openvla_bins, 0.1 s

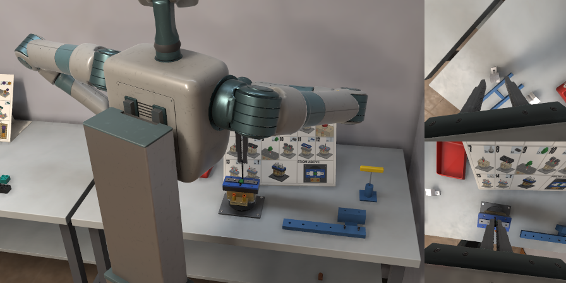R 104 58 1780, 5 85 52, 98 7 -21, 7. L -328 130 1941, 5 85 52, 74 -38 56, 52. Base. Camera 2019, -4 -85 -52

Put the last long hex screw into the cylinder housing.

128 129 128 128 128 128 0 128 128 128 128 128 128 103 128 128 128
